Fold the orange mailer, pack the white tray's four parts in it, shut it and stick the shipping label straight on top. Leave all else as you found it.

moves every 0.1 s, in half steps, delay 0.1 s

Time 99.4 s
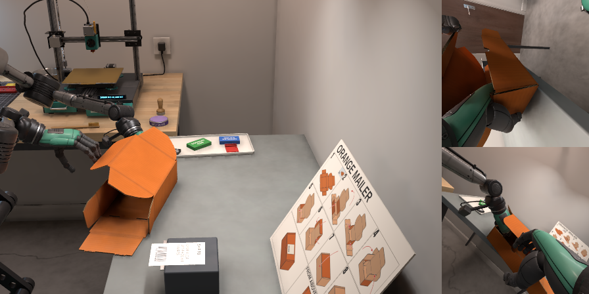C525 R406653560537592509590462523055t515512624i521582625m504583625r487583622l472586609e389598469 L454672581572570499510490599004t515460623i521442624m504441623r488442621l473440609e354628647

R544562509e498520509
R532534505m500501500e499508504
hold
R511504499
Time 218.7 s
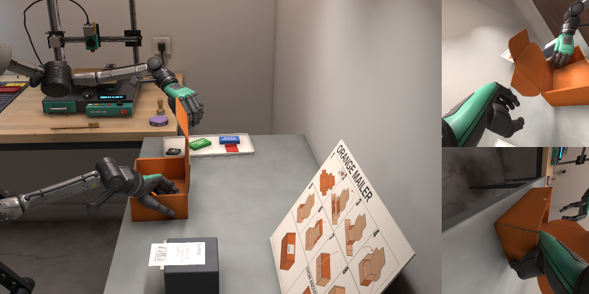C525 R468672527573568495492516598003t515540623i521559624m504558624r488557620l473559609e363636469 L476643608528591470443540572024t515473624i521434625m504433625r488433621l472431609e369617642

hold
hold
hold
hold
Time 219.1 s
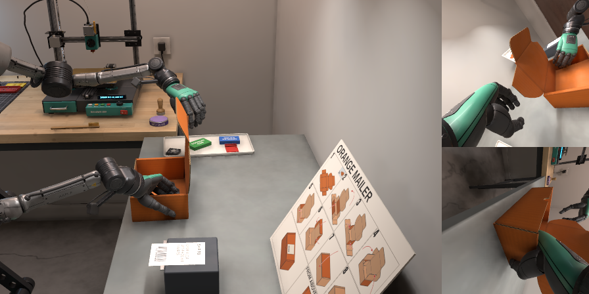C525 R468672527574568495492516598003t515540623i521559624m504558624r488557620l473559609e363636469 L476643607529591471443541572024t515473624i521434625m504433625r488433621l472431609e369617642

L508506499
L511508499
hold
hold
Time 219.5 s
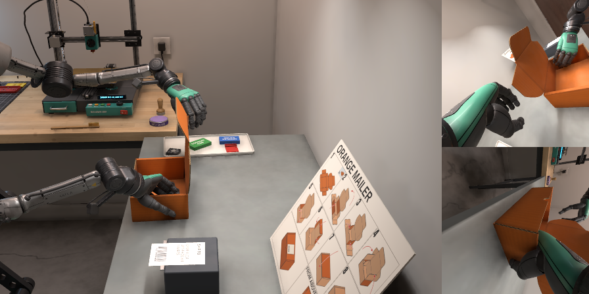C525 R468672527574568495492516598003t515540623i521559624m504558624r488557620l473559609e363636469 L477644607529591471443540572024t515473624i521434625m504433625r488433621l472431609e369617642

hold
L507504469497498500500
L504506444494496498500
L484508446498496499500
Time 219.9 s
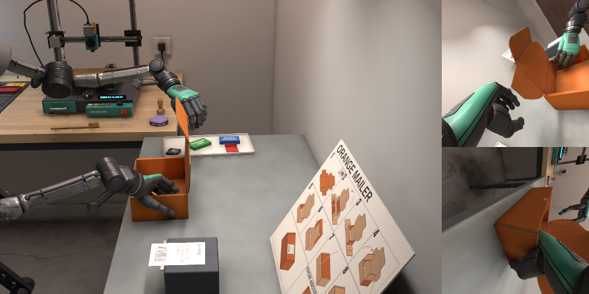C525 R468672527574568495492516598003t515540623i521559624m504558624r488557620l473559609e363636469 L477644602530591470443542570024t515473624i521434625m504433625r488433621l472431609e369619640

L461506472e461518530
L448506489503500502500e454512542
L449506493502500504500
L469506493i500499500
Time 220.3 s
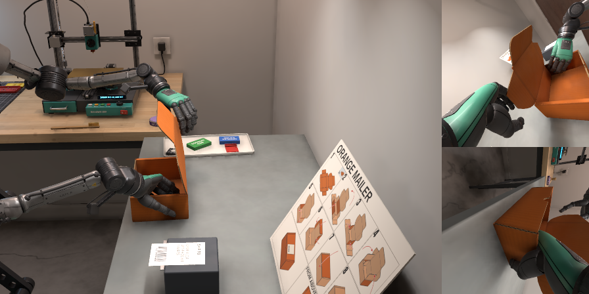C525 R468672527574567495492516598003t514540623i521559624m504558624r488557620l473559609e363636469 L468644598530591471442541570024t515473624i521434625m504433625r488433621l472431609e363621645

L491502495
hold
hold
L484510498505492504500
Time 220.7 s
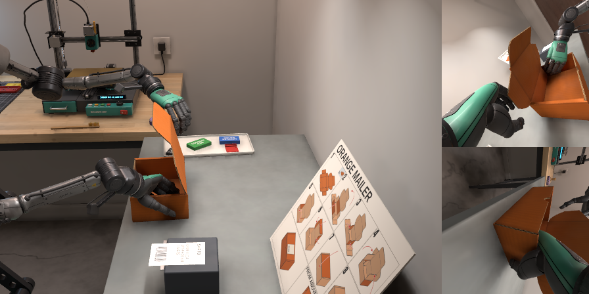C525 R468672527574567495492516598003t514540623i521559624m504558624r488557620l473559609e363636469 L465644597529591471441541570025t515473624i521433625m504433625r488433621l472431609e359622648

L464518494507482508500i501501500
L453522485510476510500
L458522479510474513500
R502530494497500500500 L475514483508482509500
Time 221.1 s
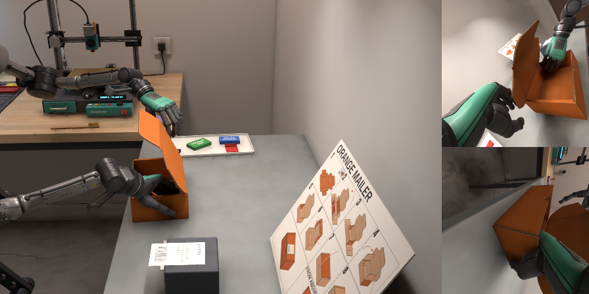C525 R468672527574567495492516598003t514540623i521559624m504558624r488557620l473559609e363636469 L457647596528594479431534564025t515473624i521433625m504433625r488433621l472431609e354623653

hold
hold
Li500502500
hold
R501532496498500496500
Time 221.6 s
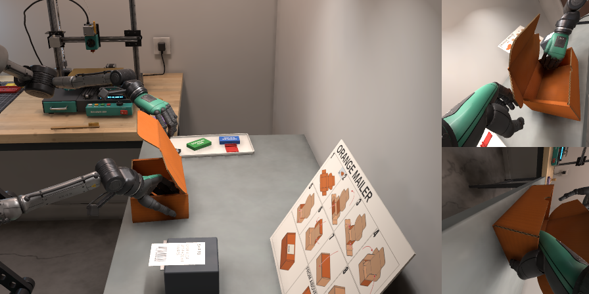C525 R468672527575567495492516598003t514540623i521559624m504558624r488558620l473559609e363636469 L455648595526595483426531560025t515473624i521433626m504433625r488433621l472431609e351623654

R499534494497500490500 L502506497500498503500i500503500
R499536494 L487510487501482506500
L470514476504462508500
L467516461504444508500i501502499
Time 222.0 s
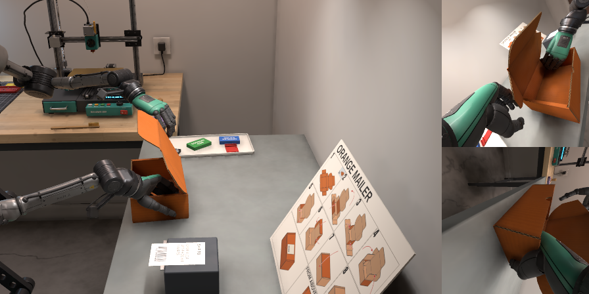C525 R468672528576565496492516598004t514540623i521559624m504559624r488558621l473559609e362636468 L452648593526596487419529550025t515473624i520432626m504433625r488433621l472431609e349624654

L476512450501434506500
L489508443497428498500i502504499
L502502443497428488500
L516494444499434476500
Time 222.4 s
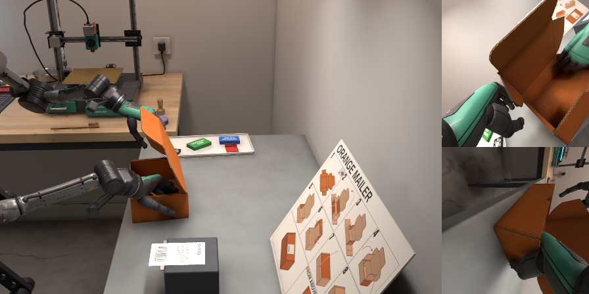C525 R468672527576565496491516598004t514540622i521559624m504559624r488558621l473559609e362636468 L448649584531595498405531506023t515473624i521436625m504433625r488433621l472431609e349636641

L529492444502442466500
L542492444506454461500
L549494445510466459500i501499500
L557500454512476459500
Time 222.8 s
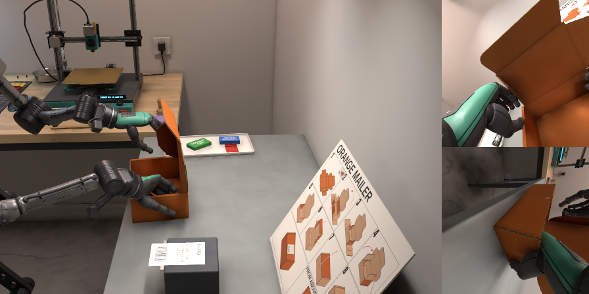C525 R468672527576565496491516598004t514540622i521559624m504559624r488558621l473559609e362636468 L456646575552584513419554476023t515473624i522436625m504433625r488433621l472431609e353642622

L561506462513486462500i500498500
L558508475512494469500
L551510487509498479500i500497501
L535508495504500488500i500496501
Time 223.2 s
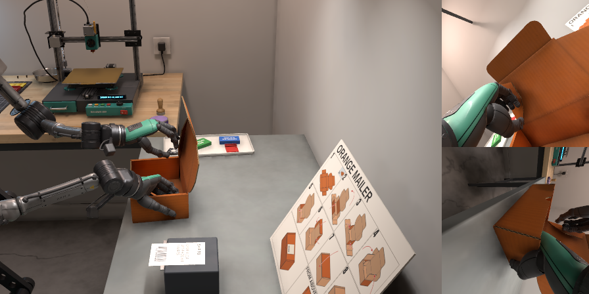C525 R468672527576565496492516598004t514540622i521559624m504559624r488558621l473559609e362636468 L467647570568569523435572476023t515473624i521437625m504433625r488433621l472431609e358641613

Li500495501
hold
Li500496501
R499534494498500496500 L507504501
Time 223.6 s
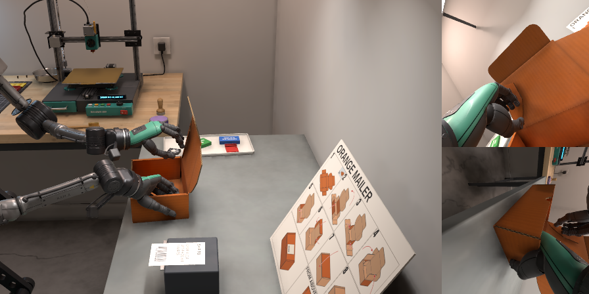C525 R468672527576565495493516598004t514540623i521559624m504559624r488558621l473559609e362636469 L468647569570568523437574476024t515473624i521434625m504433625r488433621l472431609e358641613

L512504502
L516502502i500497501
hold
hold
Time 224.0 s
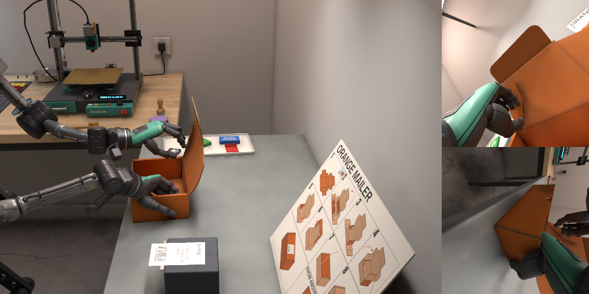C525 R468672527576565495493516598004t514540623i521559624m504559624r488558621l473559609e362636469 L469647570570568523437574476024t515473624i521434625m504433625r488433621l472431609e359640613

hold
L503504500500500503500
L476504501498502512500
L448502502494504523500e473514527
L426498500487508538500e471514530
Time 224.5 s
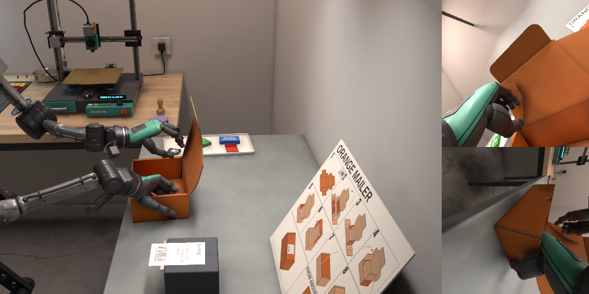C525 R468672527576565495493516598004t514540623i521559624m504559624r488558621l473559609e362636469 L464647570565573521431569476026t515473624i521431626m504433625r488433621l472431609e356642615

L421492496484512552500i500500499e479508519
L422486492484514559500e488504506
L429486489485514557500i500501499e499500494
L453492491492510539500i500502500
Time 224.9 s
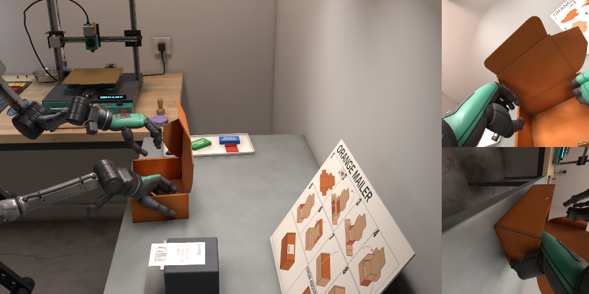C525 R468672527576564495493516598004t514540623i521559624m504559624r488558621l473559609e362636469 L446645569536593508410537477025t515473624i521432625m504433625r488433621l472431609e353643617

hold
hold
hold
hold
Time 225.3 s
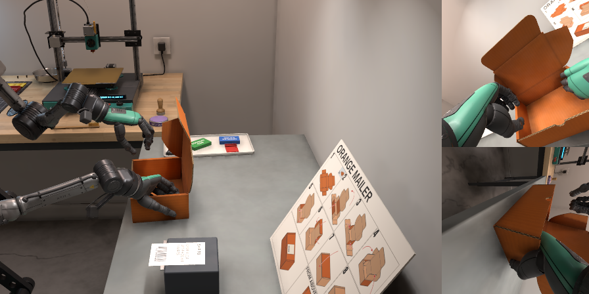C525 R468672527576565495493516598004t514540623i521559624m504559624r488558621l473559609e362636469 L443644568530595506407530479025t515473624i521434625m504433625r488433621l472431609e354643617

hold
L506500499
L504500501
hold
hold
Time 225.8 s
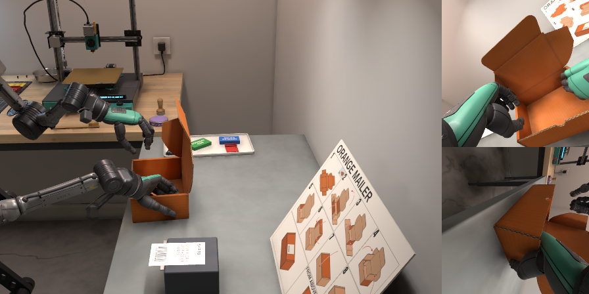C525 R468672527576565495493516598004t514540623i521559624m504559624r488558621l473559609e362636469 L443644569530595506407530478024t515473624i521434625m504433625r488433621l472431609e354643617

hold
L506504505512526507500
L505506509526550513500
L506504515532564515500
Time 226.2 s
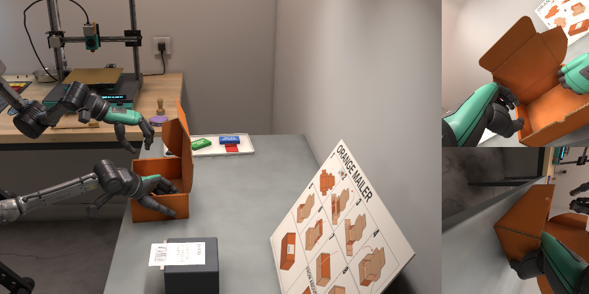C525 R468672527576565495493516598004t514540623i521559624m504559624r488558621l473559609e362636469 L443644569528596508405529491024t515473624i521434625m504433625r488433621l472431609e354642618

L506504515532566518500
L504506514533566516500
L504506514533566513500
L503510512534566509500
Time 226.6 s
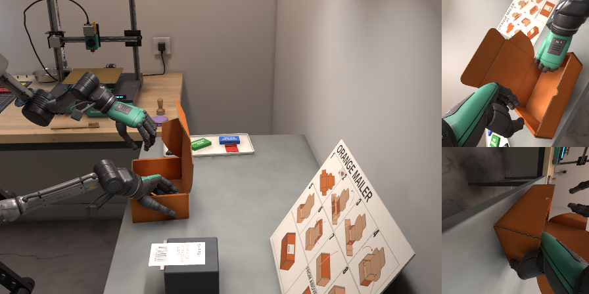C525 R468672527576565495493516598004t514540623i521559624m504559624r488558621l473559609e362636469 L443645573525595521412513545024t515473624i521434625m504433625r488433621l472431609e358635632

L503512515533566503500
L502516514532566498500
L502518514532566492500
L503522512531566484500
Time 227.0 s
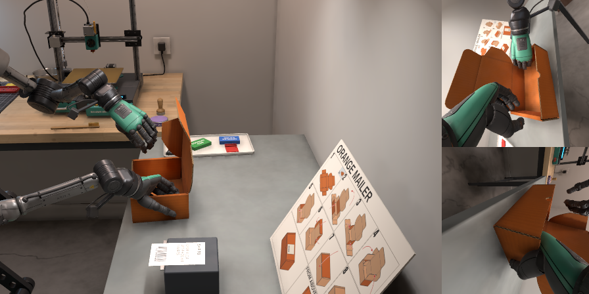C525 R468672527576565495493516598004t514540623i521559624m504559624r488558621l473559609e362636469 L443647576535589528437500578024t515473624i521434625m504433625r488433621l472431609e359630639

L504524514527564476500
L504532514524564473500
L509538515522562472500
L520550513517548475500
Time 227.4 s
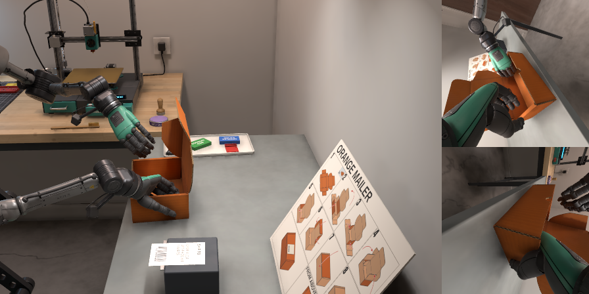C525 R468672527576565495493516598004t514540623i521559624m504559624r488558621l473559609e362636469 L444652579565573521481489598024t515473624i521434625m504433625r488433621l472431609e353624651

L532560511511532483500
L542566508506518492500
L547562505
L550554504
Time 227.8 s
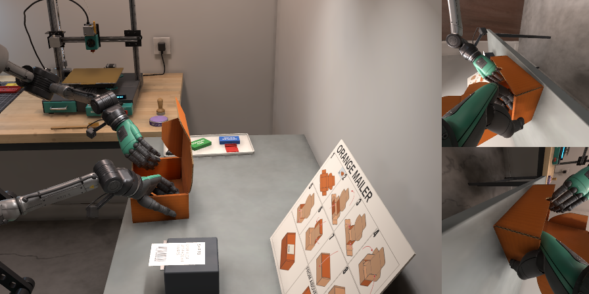C525 R468672527576565495493516598004t514540623i521559624m504559624r488558621l473559609e362636469 L450663580574566514495484599024t515473624i521434625m504433625r488433621l472431609e353624652

L549544503
L536542503
L520538501
L509528502
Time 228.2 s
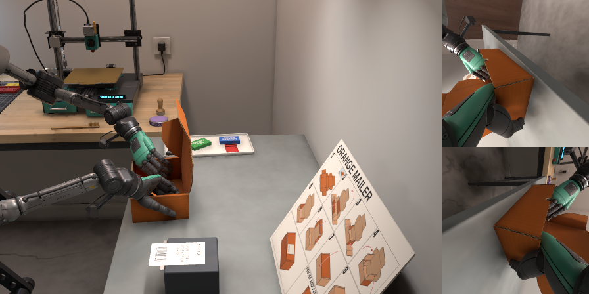C525 R468672527576564495493516598004t514540623i521559624m504559624r488558621l473559609e362636469 L458671581573566514495485599024t515473624i521434625m504433625r488433621l472431609e357626647

hold
hold
hold
R501518498t504526488i500486495m500494498 L505524507t500499500i500502500m500502500r500502500l500503500
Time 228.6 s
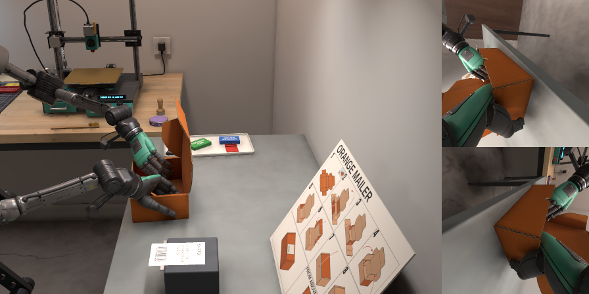C525 R468672527576564495493516598004t514540623i521559624m504559624r488558621l473559609e362636469 L458672580572568514495485599024t515473624i521434625m504433625r488433621l472431609e358626646

R503504500t501509497i500495499m500498500r500499500 L506526505t500497500i500504500m500504500r500504500l500505500
R504502501t500499500i500501500m500501500r500501500l500501500 Li500505500m500504500r500504500l500505500
R504500501t500499500r500502500l500502500 Lt500497500i500504500m500504500r500504500l500505500
R503496500t500499500i500502500m500502500r500502500l500503500 Lt500497500i500504500m500504500r500504500l500505500
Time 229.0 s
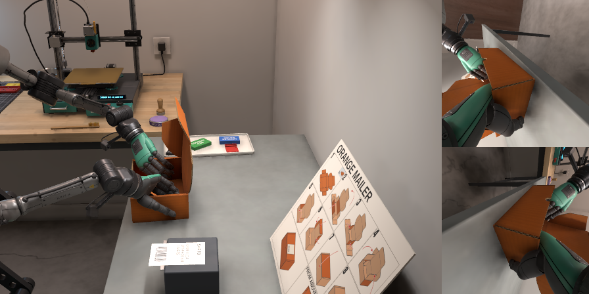C525 R468672527576564495493517598007t514538623i521561625m504560624r488558621l473559609e362636468 L458672580572568514495485599018t516470624i521438625m504437625r488437621l472436609e358626646

R500486500t499499500i500502500m500502500r500503500l500503500 Li500504500m500504500r500504500l500505500
R496444499t500493500i500506500m500506500r500506500l500507500 Lt499497500i500504500m500505500r500505500l500505500
R490402497502500501500t500484500i500513500m500511500r500511501l500512500e503488480 L501522508t500502500i500504500m500505500r500505500l500505500
R487382487507504508500t501487501i500511501m500509501 Li500505500m500505500r500505500l501505500
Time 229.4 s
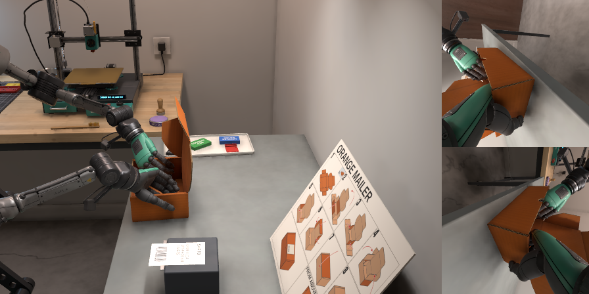C525 R467660526577563495493517598022t514531623i521569625m504567624r488566621l473568609e362635466 L458672580572568514495485599010t515469624i521443625m504444625r488443621l472444609e358626646

R490394474512510517500i500504501m500504501 Li500505500m500505500r500505500
R503428451523518532500i500498501r499502500 Lt500499500i500501500m501500500r500505500l500503500
R512464433533526545500i500497500 Lt501484496i500507497m500502498
R517486421540530552500 Lt503470489i499514493m500505497l500501500
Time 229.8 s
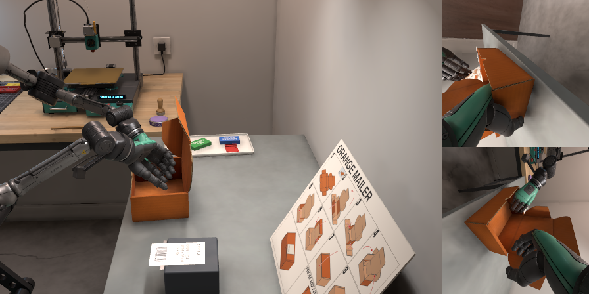C525 R465646519566575497500505600034t515523624i521572626m504571625r488571622l473574609e364631463 L458672580572568514495485599008t515470624i521445626m504447625r488449622l472448609e358626646

R521488419540530552500 Lt505463481i499520489m500509495
R527490422541530551500 Li499520490
R536492429541532548500 Lt504464481i499522490m501509496r500502500l500502500
R564498452543534539500
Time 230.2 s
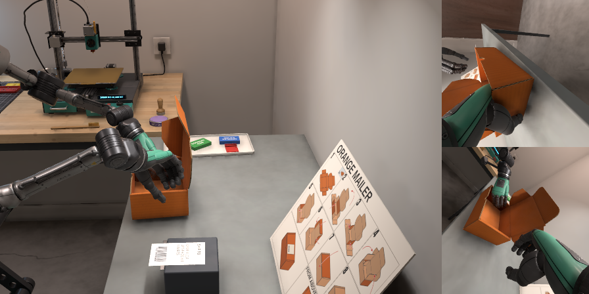C525 R468644504536593511524480595033t515523624i521571626m504571625r487572622l473574609e369627461 L459672581572568514495485599003t516465623i520445625m503448624r488450622l473448609e358626646

R591504478540534530500
R600508516535532517500 Lr501506497
R591508540527528508500
R558506536514518501500
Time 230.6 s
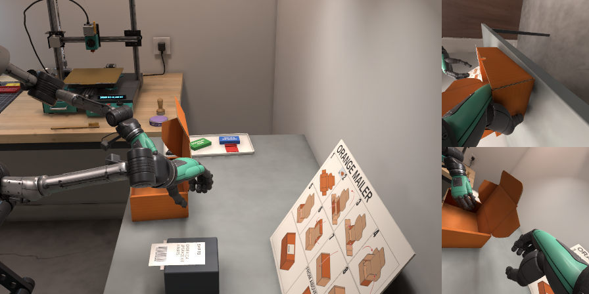C525 R484644502522593531549462578033t515523624i521571626m504571625r487572622l473574609e380618469 L459672580572567514494485599003t517466623i522446625m504449624r488452621l472450609e358626646

R528504517
hold
R504502501
hold
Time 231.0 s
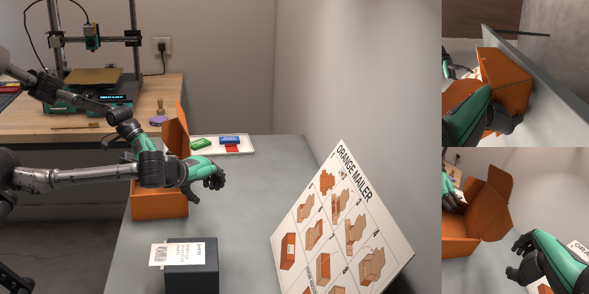C525 R489644505524591533553459574033t515523624i521571626m504571625r487572622l473574609e385614475 L459672580572567514495485599003t517466623i522446625m504449624r488452621l472450609e358626646

R503502502
R498502519500502500500 L499524507
R488502547 L499526507
R474502556499502502500
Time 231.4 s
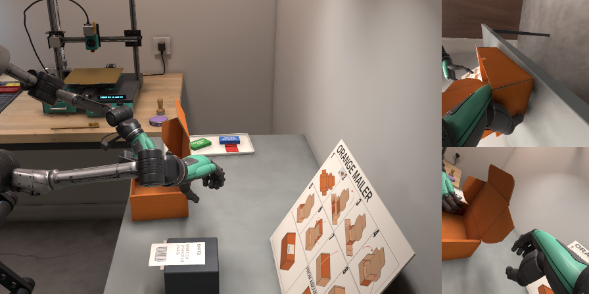C525 R487644509525591533554459574033t515523624i521571626m504571625r487572622l473574609e383617475 L459672580573567514495485599003t517466623i522447625m504449624r488452621l472450609e358626646

R458502536498502503500
R447502512498500503500
R440502501496500505500
R442506502492502507500
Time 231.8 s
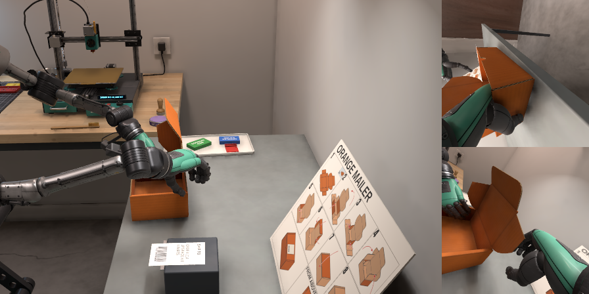C525 R477644513523592531555462574033t515523624i521571626m504571625r487572622l473574609e374627471 L459672580573567514495485599003t517466623i522447625m504449624r488452621l472450609e358626646

R445512505490504510500
R459514506491504508500
R479508507495502506500
R496504505
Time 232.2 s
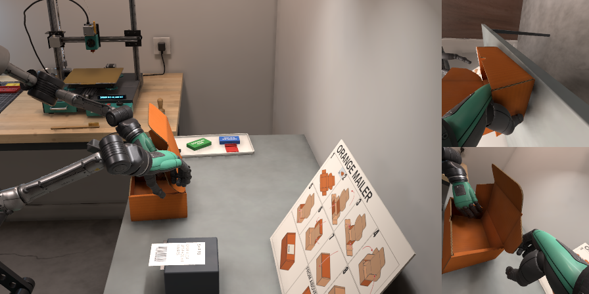C525 R468646513520595525559468574034t515523624i521572626m504571625r487572622l473574609e368631466 L459672580573567514495485599003t516466623i522447625m504449624r488452621l472450609e358626646

R503502502499500502500
hold
Ri501499499
R491504508498508503500
